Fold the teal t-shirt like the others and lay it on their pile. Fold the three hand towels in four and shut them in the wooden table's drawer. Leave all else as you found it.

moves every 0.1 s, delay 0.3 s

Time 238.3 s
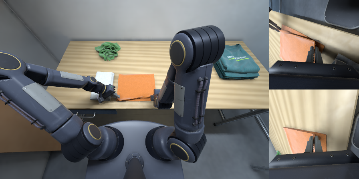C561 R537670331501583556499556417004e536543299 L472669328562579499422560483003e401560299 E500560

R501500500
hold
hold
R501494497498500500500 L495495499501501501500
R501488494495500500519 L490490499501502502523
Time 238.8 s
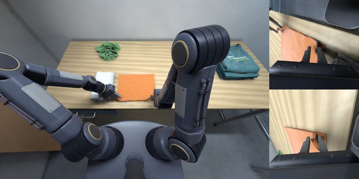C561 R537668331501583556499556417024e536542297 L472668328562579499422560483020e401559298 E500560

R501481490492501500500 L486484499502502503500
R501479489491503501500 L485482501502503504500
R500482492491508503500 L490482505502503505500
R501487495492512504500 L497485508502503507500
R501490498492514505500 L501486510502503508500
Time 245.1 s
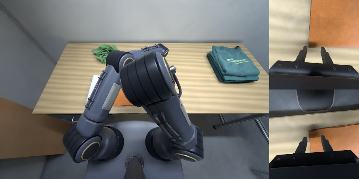C561 R531663318488599500401488500043e506545278 L532662372488599500401488501043e486576321 E500560

R500517500500503499500 L500518498
R499516500 L500516498
R500511500500501500500 L500511499
R500505500500501500500 L500505499
hold
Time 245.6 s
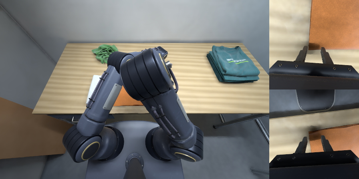C561 R531668318488599500401488503043e506547284 L532668371488599500401488501043e487579322 E500560

hold
hold
hold
R500501499 L500501499
R500502499 L500503499
R500502499 L500503500
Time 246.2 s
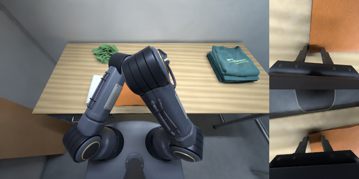C561 R531672319488599500401488505043e506549287 L532672371488599500401488501043e488581322 E500560

R499501499 L499502500
R499501499 L499503499
R500502499 L499503499
R500502499 L500503499
R500502499 L500502499
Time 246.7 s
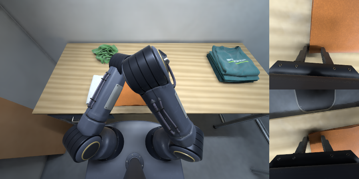C561 R531672318488599500401488505043e506549288 L532673371488599500401488501043e488582322 E500560

L500503499
R500502500500500500494 L500503499500500500495
hold
R500502499
hold
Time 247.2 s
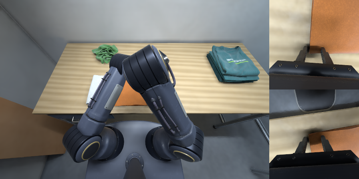C561 R531674319488599500401488505043e506550289 L532674372488599500401488501042e488582323 E500560

R500501499 L499502499501500500497
hold
R499501499500500500493 L498502499500500501495
R498501499500500501500 L497502499500500502500
R497502499500500502494 L497502499500500503493
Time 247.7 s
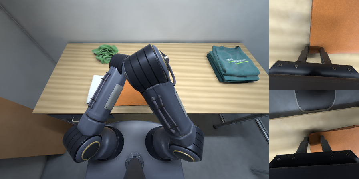C561 R531674319488599500401488505038e507550290 L532674372488599501401488501036e488582323 E500560

R496501499500500503500 L496502499500500503500
R497501499500500503493 L496502499500500503494
R496501499500500503500 L495503499500500503500
R496501499500500503494 L496502499500500503494
R496501499500500503500 L495502499500500503500
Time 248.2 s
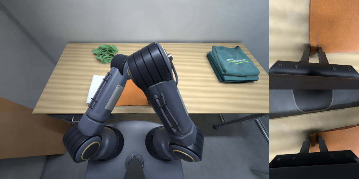C561 R529674319484599500401484505020e509549291 L531674372484599501401484501020e489583322 E500560

R496501499500500503492 L496502499500500503493
R495501499500500503493 L495502499500500503493
R495500499500500503494 L495502499500500503494
R495500499501500503494 L495502499500500503494
R496501499501500502494 L496502499500500503494
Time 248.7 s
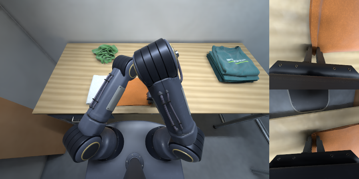C561 R528674319478598501403478505012e512548293 L529674372478598500402478500012e491584322 E500560

L496502499
L497502499
hold
hold
L497503499
hold
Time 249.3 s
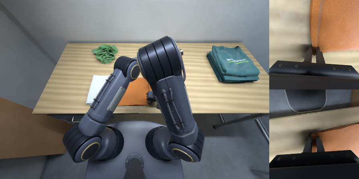C561 R527674319475597501403475505012e515548294 L528674372474597500403474500011e492585321 E500560

hold
Re510498504
R498502498499500500500e529491508
Re542488509 L498503499
R499501499e544491509
Re542494509
Re538497508
Re535499507
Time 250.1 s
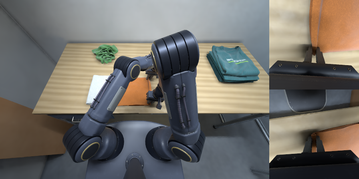C561 R526674319475597501403475505012e525544296 L528674372475597500403475500011e492585321 E500560

Re530501506
Re526502506
Re523503506
Re519503504 L497502499
R497497499500499499500 L496499499500500499500
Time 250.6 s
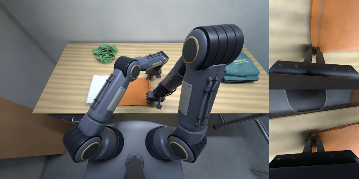C561 R526674319474597501403474505012e545541299 L528674372474597500403474500011e492585321 E500560

R495492498500499498500e493494491 L494494499500500498500
R491485498500498496500e483489483 L491486498500500496500
R490481497500497495500e476487476 L489480498500501495500
R488479498500498494500e471487472 L488477498500501494500
R487479498500499494500e470489471 L487478499500500494500
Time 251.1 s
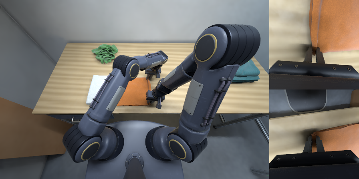C561 R525672319476597501403476504011e550540297 L527673371475597500403475500010e491583321 E500560

R486481498500499493500e470492472 L486480499500500493500
R485482499500499491500 L485482499500500492500
R484483499500500491500 L483482499500500491500
R483484499500500491500 L483483499500500491500
R482485499500500491500 L483484499500500491500
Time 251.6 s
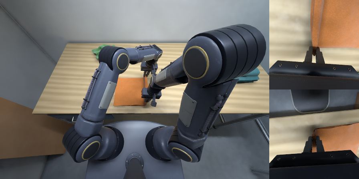C561 R520662318486599500401486501011e536535282 L521663371486599500401486501010e479570321 E500560

R482486499500500490500 L481485499500500492500
R481488499500500490500 L480487500500500493500
R480489499500500491500 L480488499500500493500
R480489499500500491500 L480489499500500493500
R480489499500500491500 L480489499500500493500
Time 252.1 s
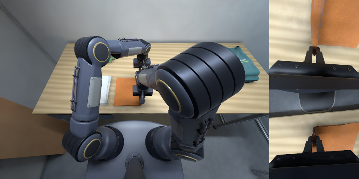C561 R512654318501600499400501501011e521535269 L513655371501600500400501501010e463560319 E500560

R479491499500499490500 L479491499500500493500
R479494499500500491500 L479493500500500493500
R480499499500500491500 L480498499500500493500
R480503499500500492500 L480502499500500494500
R480507499500500492500 L479506499500500494500
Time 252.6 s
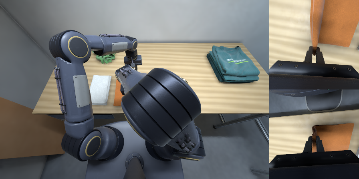C561 R500648318521598499402521500011e507540262 L501648371515599500401515501010e449555316 E500560

R480509499500500492500 L480508500500500494500
R480510499500500492500 L480510499500500494500
R480510499500499492500e475525500 L481510499500500494500
R481512499500500492500 L481511499500500494500
R483513499500500492500 L483512499500500494500
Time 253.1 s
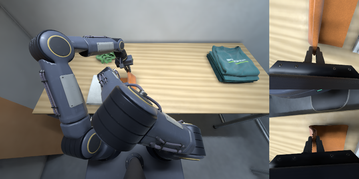C561 R489650319537593499407537501011e494550261 L490650372527596500404527501010e436555315 E500560

R484515499500500493500 L483515499500500494500
R485516499500500493500 L484516499500500494500
R485516499500500493500 L484517499500500495500
R485516499500500493500 L484517500500500495500
R485517499500500495500 L484517499500500496500
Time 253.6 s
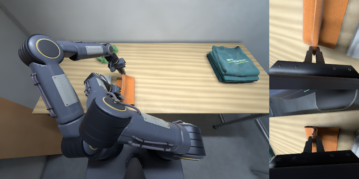C561 R479656319549587499413549500011e482563262 L480656372537593500407537501010e425559315 E500560

R486517499500500496500 L485516499500500497500
R488514498500500497500 L489513499500500498500
R492509499 L493509500500500498500
R497504499 L497504499
R500501499500500500500
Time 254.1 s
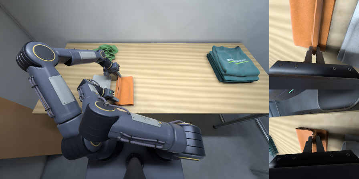C561 R470666318560580499420560500012e475577266 L471667371545589499411545501010e416566316 E500560

hold
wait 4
L502499500
hold
hold
hold
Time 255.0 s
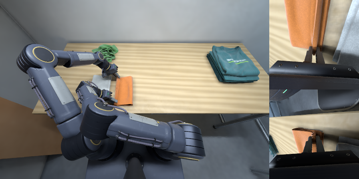C561 R468669318561579499421561500012e473581267 L469669372547588499412547501010e414568317 E500560

R501496499501500500520 L500496499501500500522
R501492498 L500493500
R501493498500500500500 L500494500
hold
hold
hold
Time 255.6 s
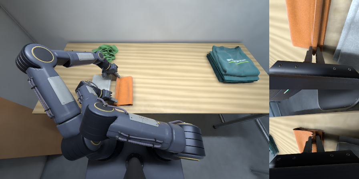C561 R468667318561579500421561500012e474580266 L469668372547588500412547501016e414568316 E500560

hold
hold
R497492499500500502500 L497492501500499501500
R495483499500500505528 L493483503500499503508
R498475500501500510500 L489474508500500506500
R504470502501500513500e518465492 L486470514501500509500
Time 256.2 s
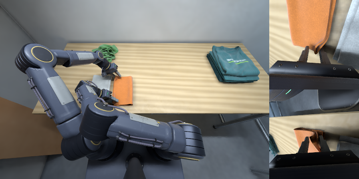C561 R468666318561579499421561500032e474579266 L468667372547588500412547501032e414567316 E500560

R514469503500500516500 L484470521503499512500
R524473504500500517500 L484474525504499515500
R531476505500500517500 L485476527504499516500
R532477505500500517500 L486478527504499515500
R534479505500500515500 L487482524504499513500
